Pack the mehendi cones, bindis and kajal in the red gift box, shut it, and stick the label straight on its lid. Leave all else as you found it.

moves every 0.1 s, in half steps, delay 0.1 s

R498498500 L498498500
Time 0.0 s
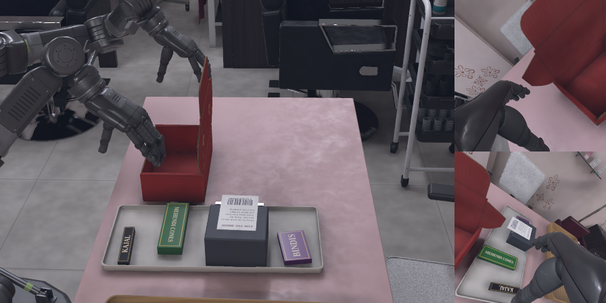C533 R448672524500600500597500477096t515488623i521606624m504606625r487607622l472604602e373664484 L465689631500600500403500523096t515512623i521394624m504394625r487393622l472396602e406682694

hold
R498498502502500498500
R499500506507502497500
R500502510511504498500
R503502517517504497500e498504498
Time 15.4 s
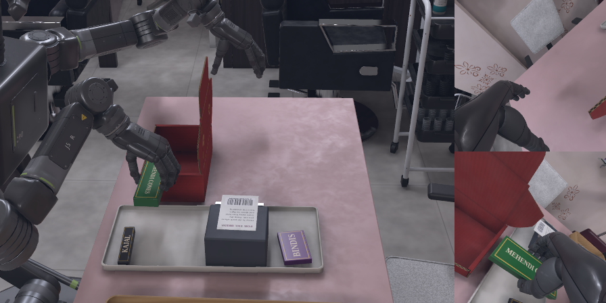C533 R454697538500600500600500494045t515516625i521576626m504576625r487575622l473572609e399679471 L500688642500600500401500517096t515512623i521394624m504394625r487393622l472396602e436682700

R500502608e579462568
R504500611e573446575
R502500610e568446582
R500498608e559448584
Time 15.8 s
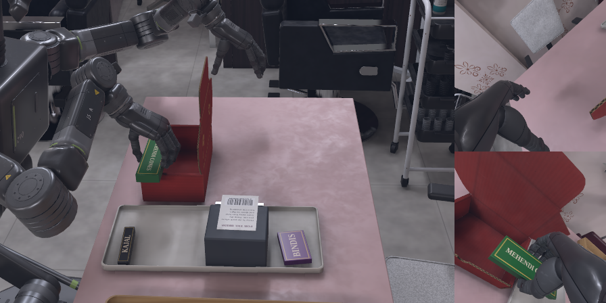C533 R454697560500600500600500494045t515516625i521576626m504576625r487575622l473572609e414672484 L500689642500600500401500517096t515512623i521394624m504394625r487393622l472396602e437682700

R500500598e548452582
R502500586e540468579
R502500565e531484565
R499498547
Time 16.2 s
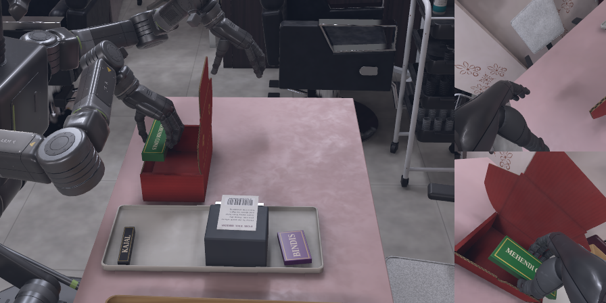C533 R455698579500600500600500494045t516516625i521576626m504576625r487575622l473572609e425663501 L500689642500600500401500517096t515512623i521394624m504394625r487393622l472396602e437682700

R498498522
hold
hold
Rt499514498r501497499
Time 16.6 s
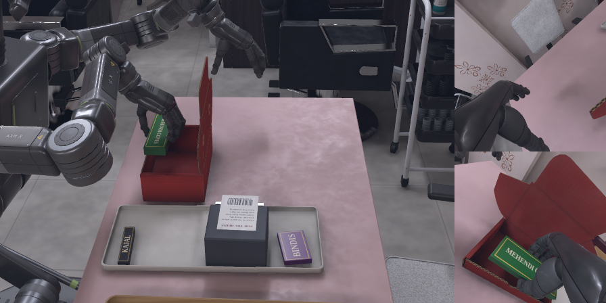C533 R455698584500600500600500494045t515516625i521576626m504576625r487575622l473572609e428662507 L500689642500600500401500517096t515512623i521394624m504394625r487393622l472396602e437682700

hold
R509504498
R525516497500502500500
R536536495
R531556496
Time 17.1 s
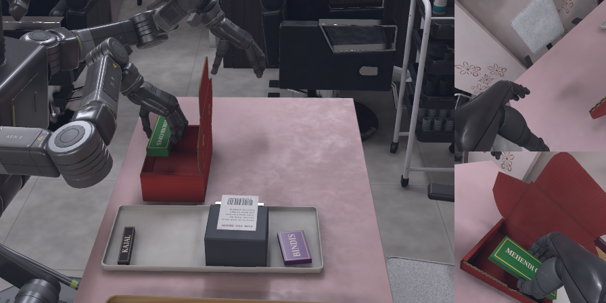C533 R458699583500600500600500494045t515516625i521576626m504576625r488575622l473572609e428663506 L500689642500600500401500517096t515512623i521394624m504394625r487393622l472396602e437682700

R521570496
R507576497
R498570498e501536496
R496554497
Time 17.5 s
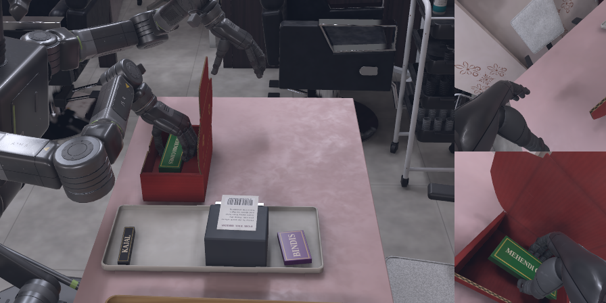C533 R463713583500600500600500493045t515516625i521576626m504576625r488575622l473572609e428671506 L500689642500600500401500517096t515512623i521394624m504394625r487393622l472396602e437682700

R498536498
R498526498
R498516498
hold
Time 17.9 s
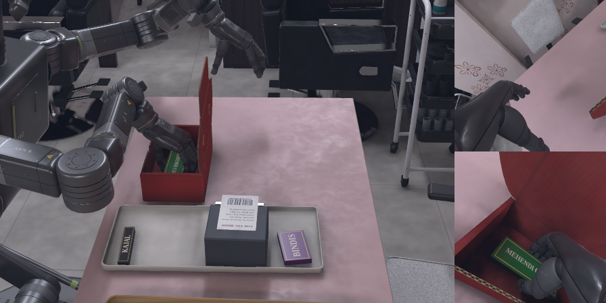C533 R463722583500600500600500494045t515516625i521576626m504576625r488575622l473572609e428676505 L500689642500600500401500517096t515512623i521394624m504394625r487393622l472396602e437682700

hold
R498500500t499511498i500494499m500497499r500499500
Rt500504500i500498500m500499500
Rt500499500i500501500m500501500r500501500l500501500
Rt500499500i500502500m500502500l500502500
Rt500499500i500503500m500502500r500502500l500503500
Rt500498500i500503500m500503500r500503500l500503500
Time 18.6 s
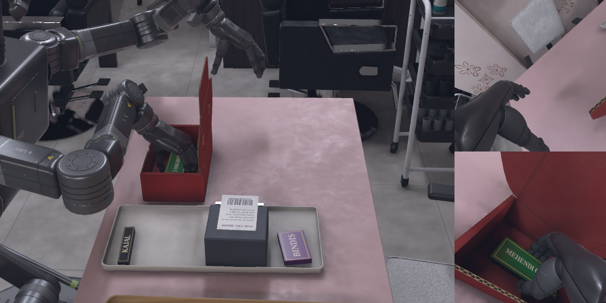C533 R463723583500600500600500493048t515514625i521577626m504577625r488576622l473574609e428677505 L500689642500600500401500517096t515512623i521394624m504394625r487393622l472396602e437682700

Rt500495500i500507500m500505500r500507500l500507500
Rt500492500i500510500m500509500r500508500l500510500
Rt500495500i500510500m500508500
Rt500499500i500507500m500507500r500503500
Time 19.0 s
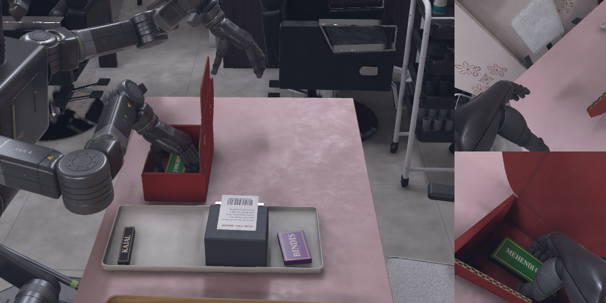C533 R463723583500600500600500494061t515508625i521585626m504584625r488584622l473583609e428677505 L500689642500600500401500517096t515512623i521394624m504394625r487393622l472396602e437682700

R498494498l500502500
R498476498i500500499
R498450498t500504500i500499500m500499500l500503500
R498422500t500509499i500496500m500496500
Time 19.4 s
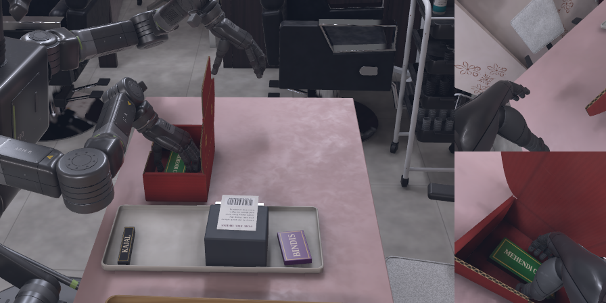C533 R463721583500600500600500494065t515508625i521588625m504589625r488585622l473586609e428676505 L500689642500600500401500517096t515512623i521394624m504394625r487393622l472396602e437682700

R492404499t500500499m500498500e497442504
R469404494t500497500m500499500
R448414482
R454446444
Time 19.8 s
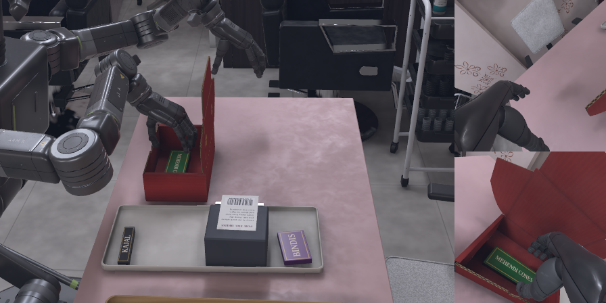C533 R459703582500600500600500494061t515510624i521585625m504586625r488585622l473588609e428666505 L500689642500600500401500517096t515512623i521394624m504394625r487393622l472396602e437682700

R475474406t500499500
R488492382500498500500
R492496380e424514398
R495496385
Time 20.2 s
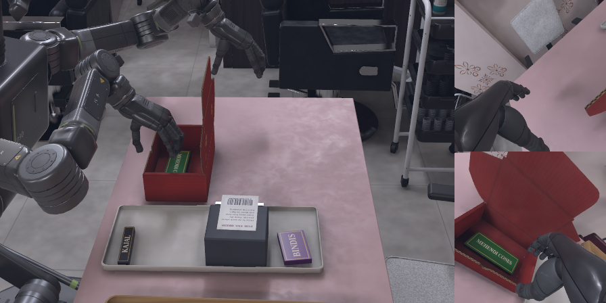C533 R454698564500600500600500494062t515508624i521585625m504586625r488586622l473588609e419665491 L500689642500600500401500517096t515512623i521394624m504394625r487393622l472396602e437682700

R501494386498498500500
R519496388
R538498393500498500500
R564498410500498500500
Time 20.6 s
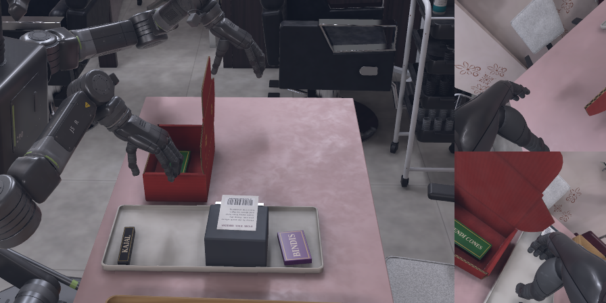C533 R456697540500600500600500495062t515508624i521585625m504586625r488586622l473588609e401669473 L500688642500600500401500517096t515512623i521394624m504394625r487393622l472396602e436682700

R583500426
R600500444498498500500e515504509
R606502457500496500500e531500520
R608500465e541500528
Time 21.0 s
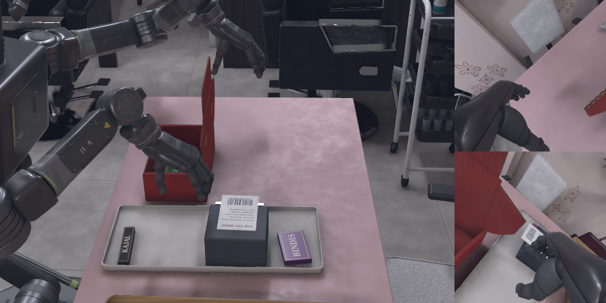C533 R474697526500600500600500497062t515508624i521585625m504586625r488586622l473588609e397672470 L500689642500600500401500517096t515512623i521394624m504394625r487393622l472396602e437682700

R608502465500498498500e548502536
R608502467498498498500
R610502468498498498500
R610500468498498498500
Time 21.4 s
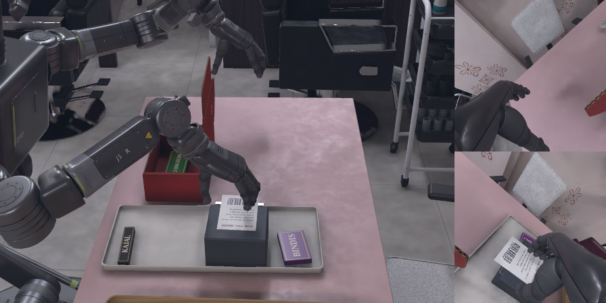C533 R496698518499600500600501499062t515508624i521585625m504586625r488586622l473588609e406671477 L500688642500600500401500517096t515512623i521394624m504394625r487393622l472396602e437682700

R608500467498498498500
R599500470
R590500474500498498500
R571498481
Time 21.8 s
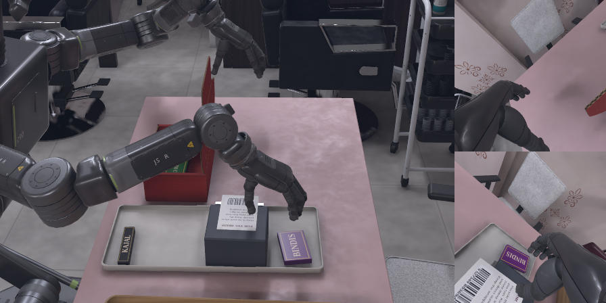C533 R518699511499600500600501501062t515508624i521585625m504586625r488586622l473588609e419671490 L500689642500600500401500517096t515512623i521394624m504394625r487393622l472396602e437682700

R547498489
R523496496
R506496501498500498500
hold
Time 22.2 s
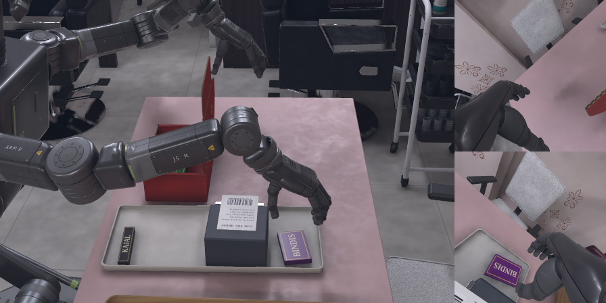C533 R527699508499600500600501501062t515508624i521585625m504586625r488586622l473588609e427669502 L500689642500600500401500517096t515512623i521394624m504394625r487393622l472396602e436682700

hold
hold
R500514502496496499500t500498500i500502500m500502500r500502500l500501500
R501534504490494498500
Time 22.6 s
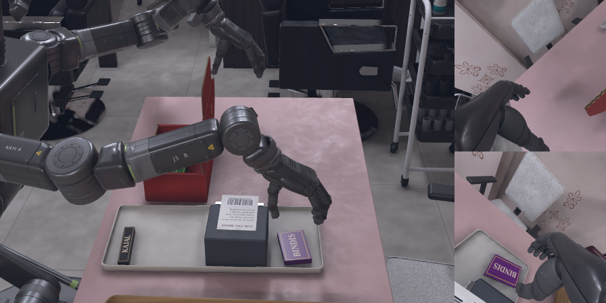C533 R527699508500600499600500502062t515508624i521585625m504586625r488586622l473588609e427669502 L500689642500600500401500517096t515512623i521394624m504394625r487393622l472396602e436682700

R501556506486492499500m500501500l500501500e500524498
R501564506484490499500r500501500e499526496
R501560506484490499500
R499554506486492497500
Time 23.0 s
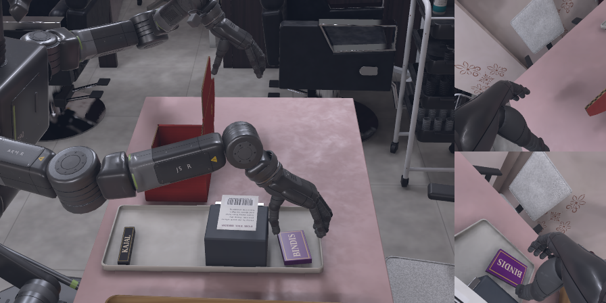C533 R528711509501599489600500508066t515506624i521587625m504587625r488588622l473590609e426673501 L500689642500600500401500517096t515512623i521394624m504394625r487393622l472396602e437682700

R499540504
R498534500
R498528500500500500500
R498526500
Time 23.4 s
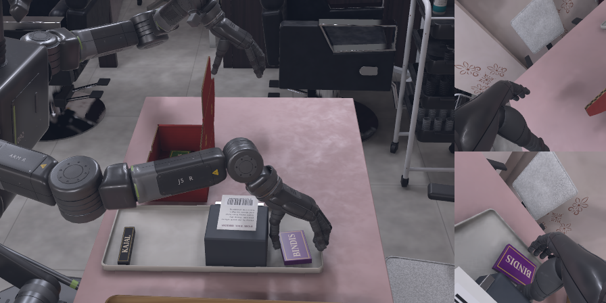C533 R528720509502599485599500510066t515506624i521587625m504587625r488588622l473590609e426678501 L500688642500600500401500517096t515512623i521394624m504394625r487393622l472396602e437682700

R498516500
hold
R496504499
Rm500503501
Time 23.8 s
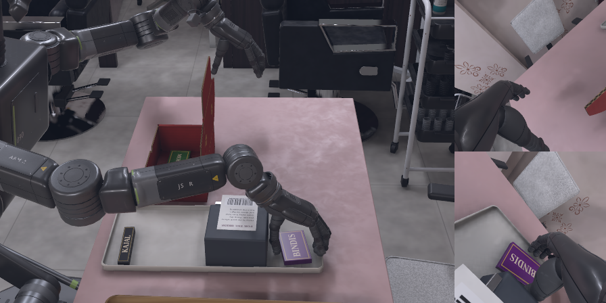C533 R528722510502599485599499511065t515506624i521587625m504585625r488588622l473590609e426680501 L500688642500600500401500517096t515512623i521394624m504394625r487393622l472396602e437682700

hold
Rt500505500i500495500m500496501r500495500l500496500
Rm500495500
Rt500505500i500495500m500495500r500495500l500496500
Rt500505500i500495500m500495500r500495500l500496500
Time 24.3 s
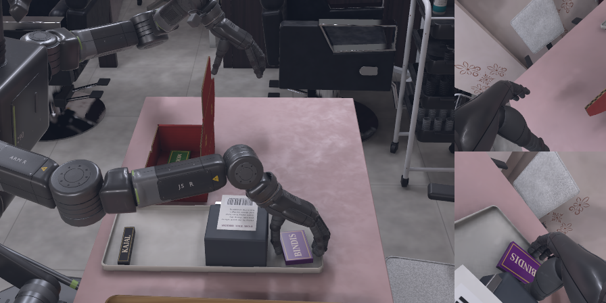C533 R528722510502599485599499511057t515510624i521584625m504581625r488583622l473585609e426680501 L500689642500600500401500517096t515512623i521394624m504394625r487393622l472396602e437682700

Ri500495500m500495500r500495500l500495500
Rt500499500m501500500r500495500
Ri500495500r500495500l500496500
Ri500495500m500501500r500495500l500496500
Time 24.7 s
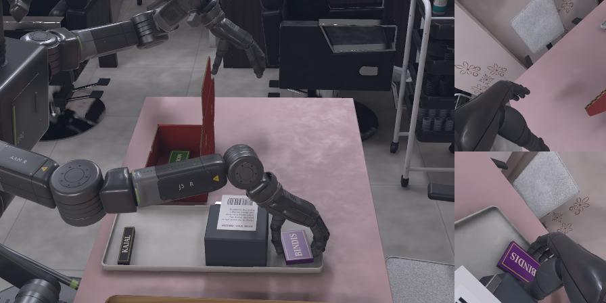C533 R528722510502599485599499511055t515511624i521582625m504580626r488578622l473580609e426680501 L500689642500600500401500517096t515512623i521394624m504394625r487393622l472396602e437682700

Rr500495500l500496500
Ri500495500r500501500l500496500
Ri500495500l500496500
Ri500495500r500501500l500496500
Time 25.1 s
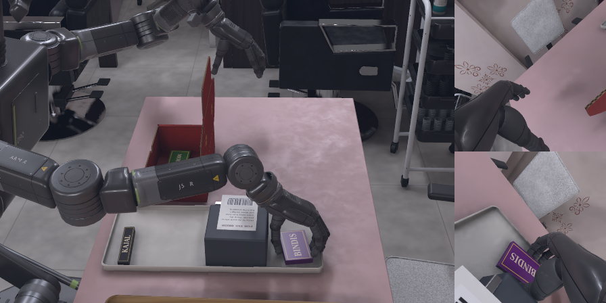C533 R528722510502599485599499511055t515510624i521579626m504580626r488575622l473575609e426680501 L500689642500600500401500517096t515512623i521394624m504394625r487393622l472396602e437682700

Ri500495500l500496500
Ri500498500l500496500
Rt500506500i500497500m500498500r500499500l500503500
Rt500511499i500495499m500497499r500498500
Rt501515499i500492499m500496499
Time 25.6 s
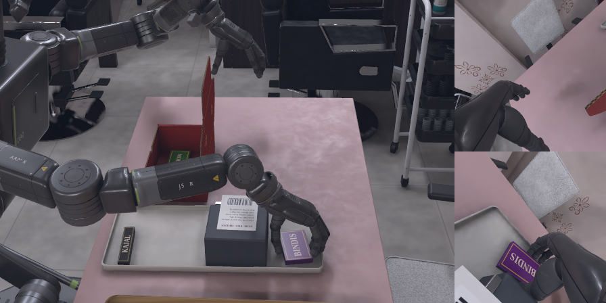C533 R528722510502599485599499511054t515510624i521579626m504580626r488576622l473571609e426680501 L500689642500600500401500517096t515512623i521394624m504394625r487393622l472396602e437682700

Rr500497499
Rt500513499i500490499m500495500l500499500
Rm500495499
hold
Rr500499500
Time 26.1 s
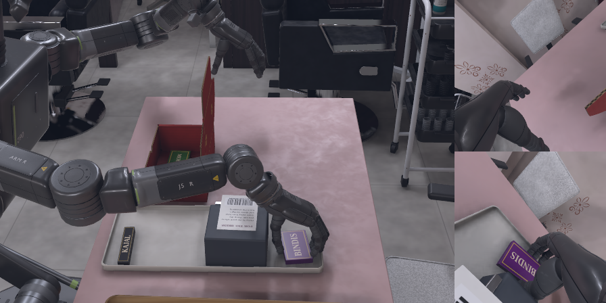C533 R528722510502599485599499511050t516513625i521578626m504578625r488574621l473574609e426680501 L500689642500600500401500517096t515512623i521394624m504394625r487393622l472396602e437682700

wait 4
R496478499
R496454499
R498422500
R496404499
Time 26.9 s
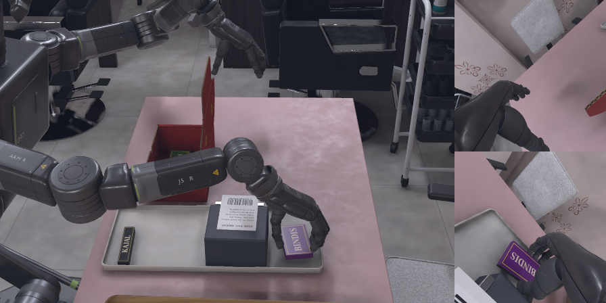C533 R528717509502599485599500511050t515513625i521578626m504578625r488574621l473574609e426678501 L500689642500600500401500517096t515512623i521394624m504394625r487393622l472396602e437682700

R496390501
R489390502
R463410503e484454479
R432438505500502500500t499514498
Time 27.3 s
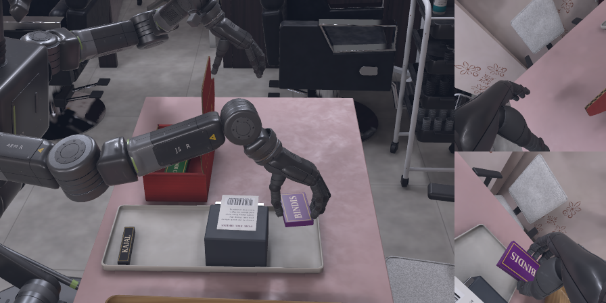C533 R527696510502599485599499511050t515513625i521578626m504578625r488574621l473574609e427668504 L500689642500600500401500517096t515512623i521394624m504394625r487393622l472396602e437682700

R405468507500504500500
R391490508
R384502511500504502500
R386504513e436508431
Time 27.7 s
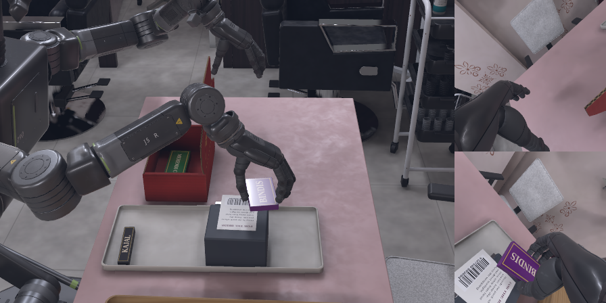C533 R508690512502599484600499509050t514513624i521577626m504578625r488574621l473574609e416666488 L500689642500600500401500517096t515512623i521394624m504394625r487393622l472396602e436682700

R387506517502504502500e440506442
R386506519e439502448
R389508526502504502500
R390510534502506502500t501514498
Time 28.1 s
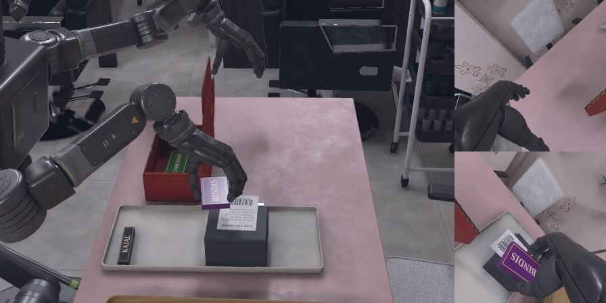C533 R486691516502599484600499506050t514513624i521577626m504578625r488574621l473574609e403667475 L500688642500600500401500517096t515512623i521394624m504394625r487393622l472396602e437682700

R396514545500506500500
R400516554500506500500
R410516566502508502500
R420516579502508502500
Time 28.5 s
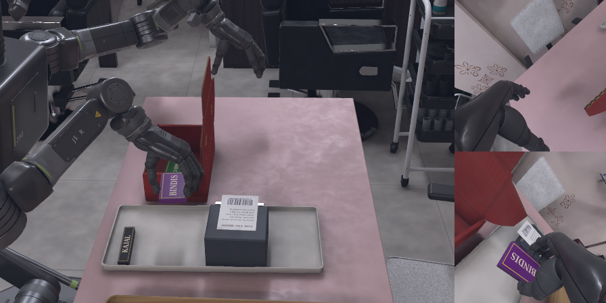C533 R465694525502599484600499502050t514513624i521577626m504578625r488574621l473574609e396668470 L500689642500600500401500517096t515512623i521394624m504394625r487393622l472396602e437682700

R437514594502506502500e548484536
R454510603500504502500e567478553
R475506609500504502500e580474572
R491504612e580468584
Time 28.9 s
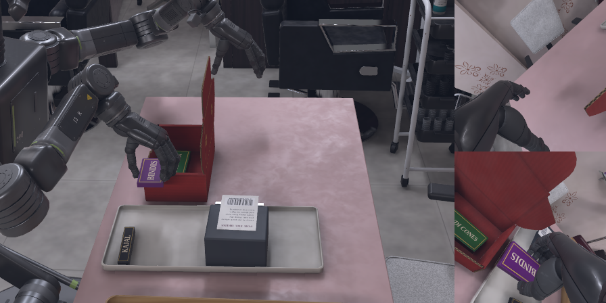C533 R454697544500599484600499498050t514513624i521577626m504578625r488574621l473574609e405665476 L500689642500600500401500517096t515512623i521394624m504394625r487393622l472396602e437682700

R499502612502504500500t502514499e572458595
R501502612e561450599
R501500602500502500500e547450596
R501500592500502500500e539464587
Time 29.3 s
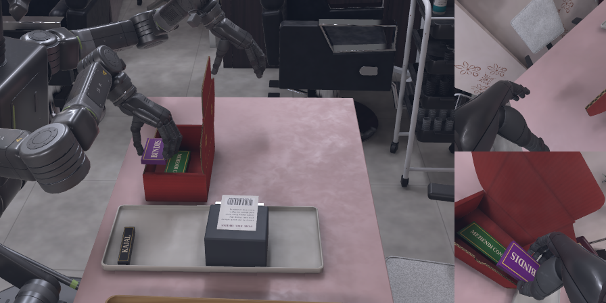C533 R454698567499599484600500495050t515513624i521577626m504578625r488573621l473574609e420657495 L500689642500600500401500517096t515512623i521394624m504394625r487393622l472396602e437682700

R500500573
R501502549
R499496524
hold
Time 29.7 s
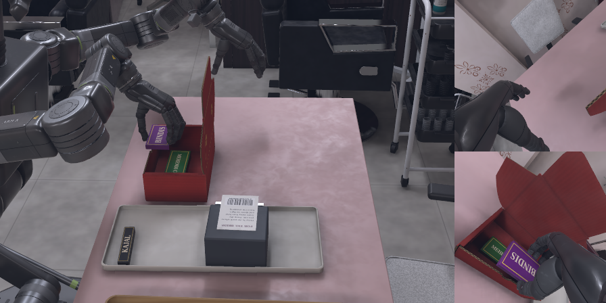C533 R455698581499599484600500494050t515513624i521577626m504578625r488573621l473574609e426652510 L500689642500600500401500517096t515512623i521394624m504394625r487393622l472396602e437682700

hold
R498498500
hold
R506502499
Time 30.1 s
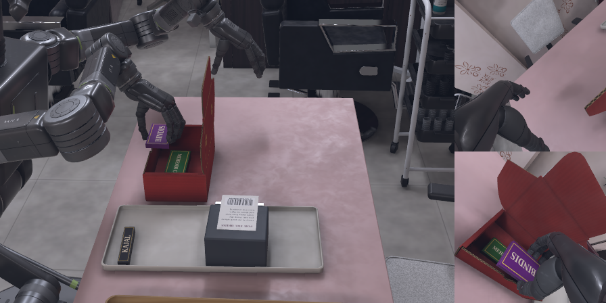C533 R455698582499599484600500494050t515513624i521577626m504578625r488573621l473574609e427652511 L500688642500600500401500517096t515512623i521394624m504394625r487393622l472396602e437682700

R523508496
R537522497
R543538496500502498500
R533554498
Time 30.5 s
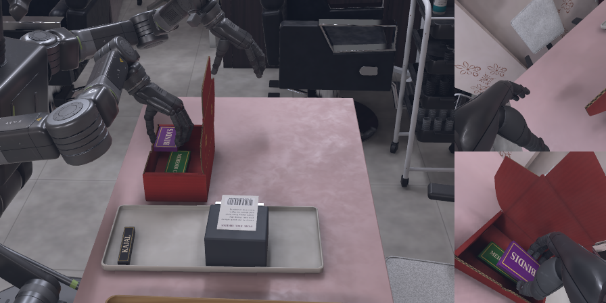C533 R461702582499599484600500494050t515513624i521577626m504578625r488573621l473574609e427654511 L500689642500600500401500517096t515512623i521394624m504394625r487393622l472396602e437682700

R517560497e508530501
R502554498
R498540500
R496532499
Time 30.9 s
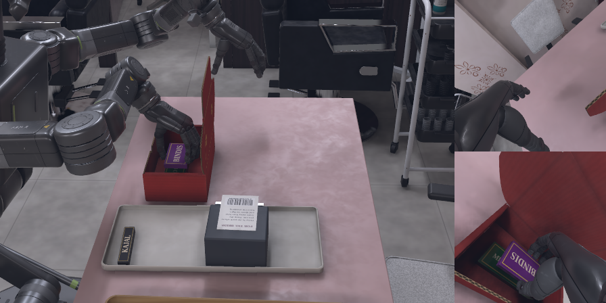C533 R464713581499599484600500494050t515513624i521577626m504578625r488573621l473574609e429659512 L500689642500600500401500517096t515512623i521394624m504394625r487393622l472396602e437682700

R498524498
R498516498
hold
hold
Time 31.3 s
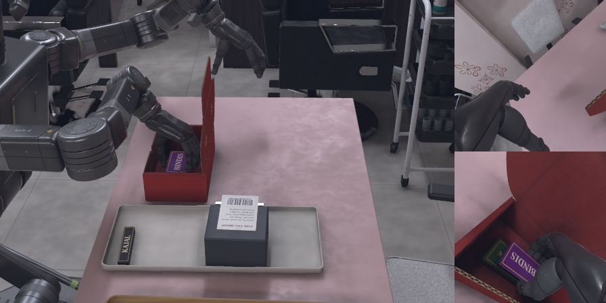C533 R464718581500599484600499494050t515513624i521577626m504578625r488573621l473574609e430663512 L500689642500600500401500517096t515512623i521394624m504394625r487393622l472396602e437682700

Rt500511499i499492499m501497500r500500501
Rt500504500i500497500m500499500
Rt500499500i500501500m500501500r500501500
Rt500499500i500501500l500502500
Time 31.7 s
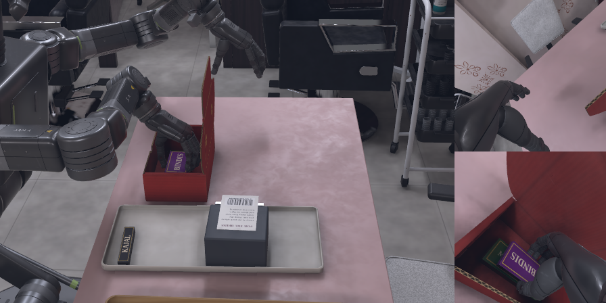C533 R464718581500599484600499494051t515512625i521578626m504578626r488573622l473574609e430663512 L500689642500600500401500517096t515512623i521394624m504394625r487393622l472396602e437682700

Rt500498500i500502500m500502500r500503500l500503500
Rt500498500i500502500m500502500r500503500l500504500
Rt500495500i500506500m500505500r500508500l500506500
Rt500494500i500508500m500507500r500513500l500511500
Rt500496500m500506500
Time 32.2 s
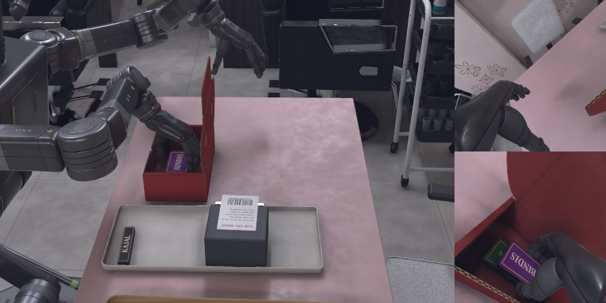C533 R464718581500599484600499494058t515509625i521582626m504582625r488578621l473578609e430663512 L500689642500600500401500517096t515512623i521394624m504394625r487393622l472396602e437682700

Rt500499500
hold
R498478498l500501500
R496452497
